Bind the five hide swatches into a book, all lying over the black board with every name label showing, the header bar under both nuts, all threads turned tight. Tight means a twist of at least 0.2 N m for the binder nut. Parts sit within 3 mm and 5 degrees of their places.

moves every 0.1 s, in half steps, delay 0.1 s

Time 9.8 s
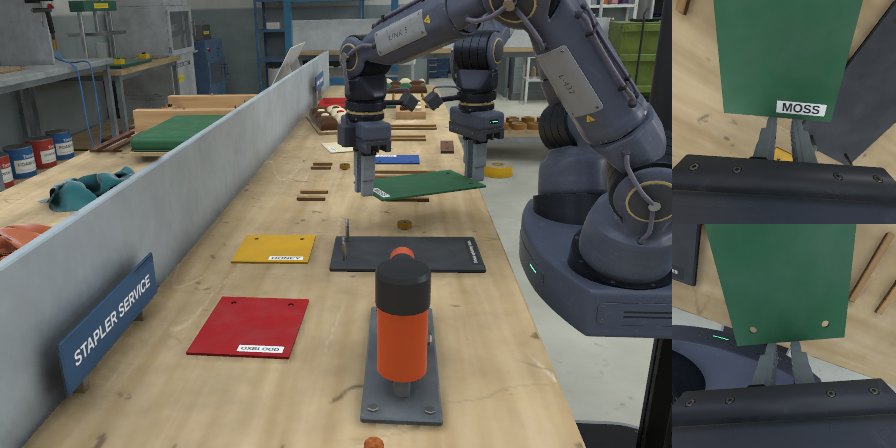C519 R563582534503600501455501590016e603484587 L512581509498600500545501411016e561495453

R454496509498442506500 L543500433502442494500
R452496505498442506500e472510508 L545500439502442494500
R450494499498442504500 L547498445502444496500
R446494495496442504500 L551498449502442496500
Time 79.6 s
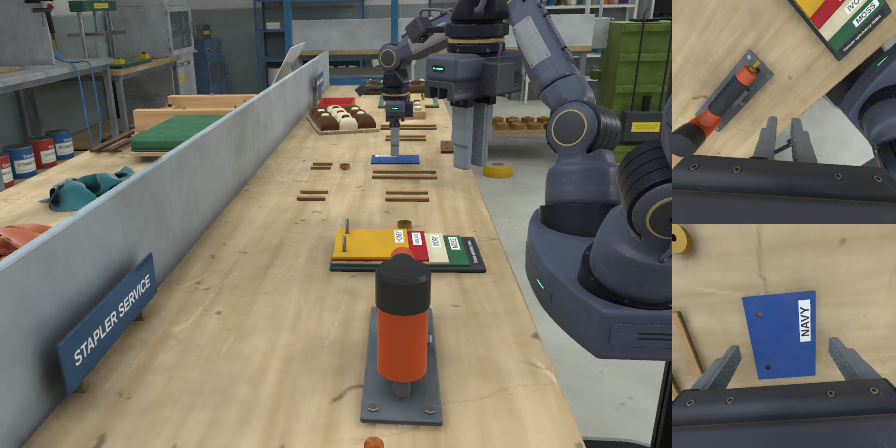C519 R538593643500600500510500599106e596502601 L539549431500600500583500556016e616485418

L502500498
hold
hold
R504514500
R506528500
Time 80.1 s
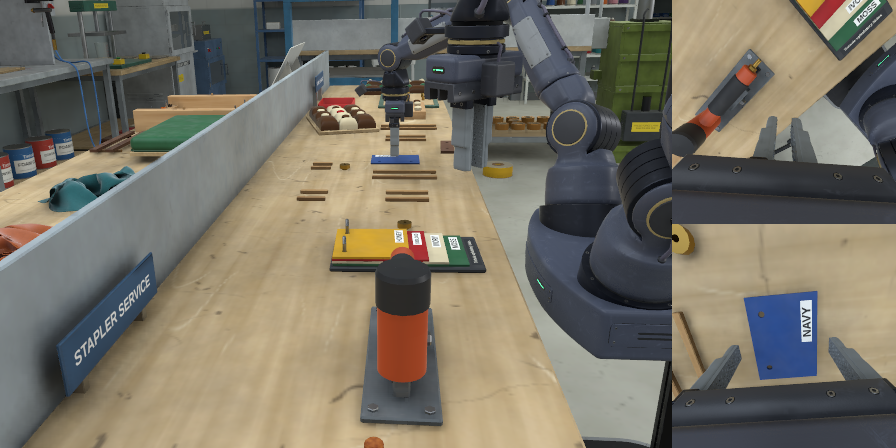C519 R537593643500600500510500599106e596502602 L539549431500600500583500556016e616485418

R504530500
R502520500500500502472
R500512500
hold
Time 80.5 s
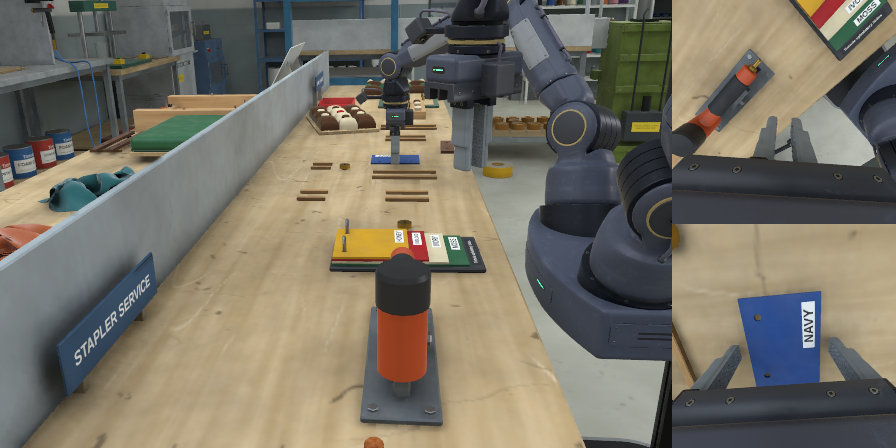C519 R538599643500600500510500599106e595504603 L539549431500600500583500556016e616485418

hold
hold
hold
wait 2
R502486498
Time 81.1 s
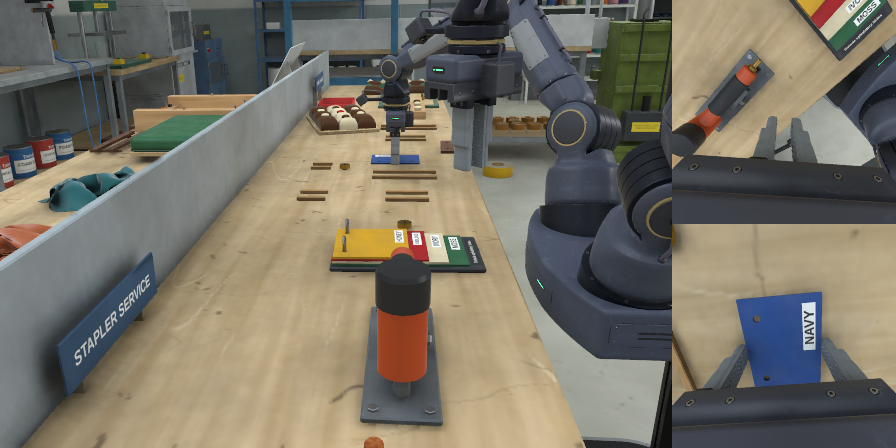C519 R538599643500600500510500599087e595504603 L539549431500600500583500556016e616485418

R502468498
R502442490500502500500
R500424476500506500500
R495424440500516500500
